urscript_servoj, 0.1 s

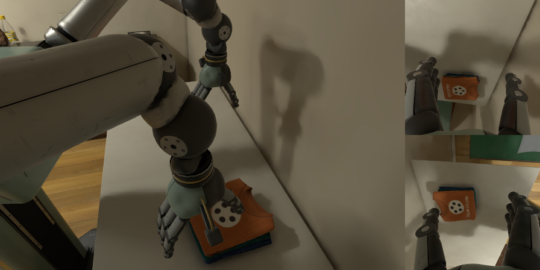R joints 138 38 -121 113 -73 30 -39, 498 -197 263, 8 3 -100, -93 -35 -9, 126, tips 0 -76 145, 23 74 147, 0 74 147, -23 74 146. L joints 135 28 -127 98 -73 37 -8, 543 193 261, 0 0 -100, 94 33 0, 126, tips 0 75 145, 23 -74 147, 0 -74 147, -23 -74 147. Torso joints 636. Base. Camera 496 -426 666, 1 77 -64, 100 -2 -1
servoj([2.4055, 0.6574, -2.1052, 1.9781, -1.2758, 0.5175, -0.6781]) # right
rq_move(0) # right
set_thumb([0.000, -0.076, 0.145]) # right
set_index([0.023, 0.074, 0.147]) # right
set_middle([0.000, 0.074, 0.147]) # right
set_ring([-0.023, 0.074, 0.146]) # right
servoj([2.3647, 0.4829, -2.2123, 1.7027, -1.2681, 0.6513, -0.1389]) # left
rq_move(0) # left
set_thumb([0.000, 0.075, 0.145]) # left
set_index([0.023, -0.074, 0.147]) # left
set_middle([0.000, -0.074, 0.147]) # left
set_ring([-0.023, -0.074, 0.147]) # left
set_torso([0.636])
set_base([0.000, 0.000, 0.0000])

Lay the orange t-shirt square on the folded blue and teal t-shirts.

halt
